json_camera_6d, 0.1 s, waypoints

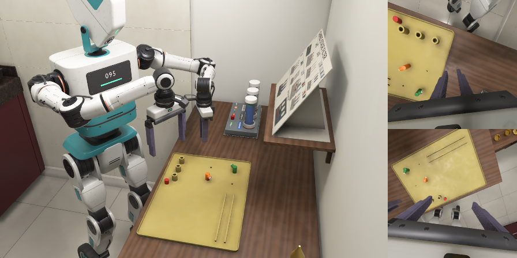R -95 56 1300, 1 85 53, -72 37 -59, 128. L 44 36 1628, 1 85 53, -23 -51 83, 28. Base. Camera 985, -1 -85 -53
{"right": {"position": [-0.095, 0.056, 1.300], "rotation": [0.694, 0.371, -0.616, -0.719, 0.374, -0.585], "gripper": 0.128}, "left": {"position": [0.044, 0.036, 1.628], "rotation": [-0.973, 0.134, -0.190, -0.232, -0.511, 0.827], "gripper": 0.028}, "base": [0.000, 0.000, 0.000]}

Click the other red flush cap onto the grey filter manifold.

{"right": {"position": [-0.095, 0.056, 1.300], "rotation": [0.694, 0.372, -0.616, -0.719, 0.375, -0.585], "gripper": 0.128}, "left": {"position": [0.009, 0.060, 1.596], "rotation": [-0.954, 0.169, -0.248, -0.299, -0.501, 0.812], "gripper": 0.028}, "base": [0.000, 0.000, 0.000]}
